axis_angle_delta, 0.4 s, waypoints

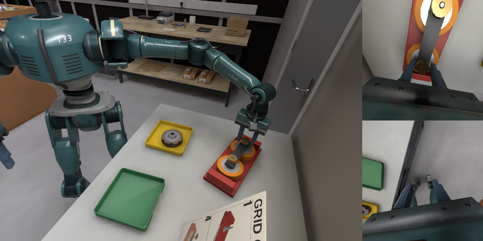R 453 -88 207, 0 -1 -100, 0 -100 1, 51. L 404 659 90, -1 0 -100, -78 -63 1, 38. Base. Camera 837 263 583, -76 22 -61, 25 97 4

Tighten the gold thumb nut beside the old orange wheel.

right position: -0.1 0.0 0.0; rotation: 0.94 0.35 -0.05 0.5
left position: 0.0 0.0 0.1; rotation: 0.01 0.00 1.00 50.3
base: 0.0 0.0 0.0
